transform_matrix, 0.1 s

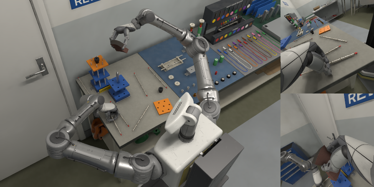R 672 -93 412, -42 71 -57, 86 51 0, 37, tips 13 19 135, 25 73 136, 7 71 136, -11 71 132. L 523 83 14, -21 3 -98, 17 99 0, 0, tips 18 -42 122, 19 -60 123, 7 -47 77, -11 -44 68. Base. Camera -240 538 1362, 47 -42 -78, -65 -76 1
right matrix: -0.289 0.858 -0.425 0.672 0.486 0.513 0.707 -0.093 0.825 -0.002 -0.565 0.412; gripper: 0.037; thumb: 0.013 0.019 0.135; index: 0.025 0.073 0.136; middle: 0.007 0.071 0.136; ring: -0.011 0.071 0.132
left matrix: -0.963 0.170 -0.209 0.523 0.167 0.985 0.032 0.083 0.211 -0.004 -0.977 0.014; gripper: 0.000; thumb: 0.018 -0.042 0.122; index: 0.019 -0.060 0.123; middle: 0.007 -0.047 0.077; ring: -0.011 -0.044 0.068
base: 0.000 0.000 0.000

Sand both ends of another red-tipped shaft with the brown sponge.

right matrix: -0.290 0.863 -0.414 0.674 0.493 0.505 0.708 -0.081 0.820 0.001 -0.572 0.414; gripper: 0.022; thumb: 0.015 0.028 0.135; index: 0.025 0.069 0.135; middle: 0.007 0.068 0.135; ring: -0.011 0.069 0.132
left matrix: -0.958 0.223 -0.180 0.527 0.221 0.975 0.036 0.081 0.184 -0.006 -0.983 0.054; thumb: 0.018 -0.048 0.120; index: 0.020 -0.054 0.121; middle: 0.007 -0.047 0.076; ring: -0.011 -0.044 0.067
